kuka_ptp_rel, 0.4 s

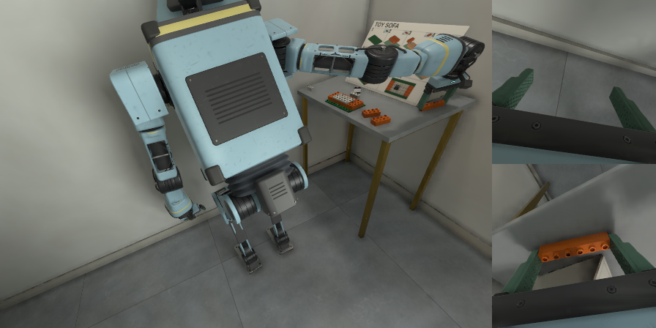R joints -42 36 90 42 87 -87 -87, -215 -775 742, 18 -4 -98, 26 97 1, 94. L joints 29 8 -2 31 -72 19 -100, 291 286 236, 49 -22 -84, -8 -97 21, 110. Torso joints 294. Base. Camera -682 204 1251, 74 -23 -63, -43 -89 -18

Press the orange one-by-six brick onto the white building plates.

R: PTP_REL {A1 -4.40, A2 -1.05, A3 3.50, A4 3.41, A5 1.75, A6 -3.21, A7 2.83}
R: GRIP(84.4)
L: PTP_REL {A1 0.05, A2 -0.01, A3 0.07, A4 -0.10, A5 0.05, A6 0.05, A7 -0.11}
